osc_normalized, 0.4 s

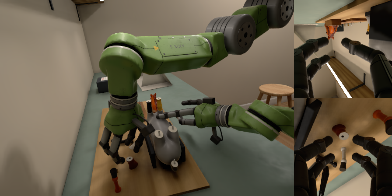R 707 -125 62, 11 -20 -97, 89 46 1, 33, tips 18 -25 147, 18 24 146, -18 25 147, -18 -24 147. L 494 -215 79, 37 -90 -22, 93 37 7, 21, tips 18 4 145, 18 -33 147, -18 -33 146, -18 107 125. Base. Camera 733 260 359, -24 -89 -38, -94 31 -12

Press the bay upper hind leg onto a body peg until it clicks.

[-0.003, -0.003, -0.091, 0.012, -0.002, 0.000, 0.47, 0.000, 0.000, 0.000, 0.000, 0.000, 0.000, 0.000, 0.000, 0.000, 0.000, 0.000, 0.000, 0.000, 0.000, 0.000, 0.000, 0.000, 0.000, 0.66, 0.000, 0.000, 0.000, 0.000, 0.000, 0.000, 0.000, 0.000, 0.000, 0.000, 0.000, 0.000, 0.000, 0.000, 0.000]
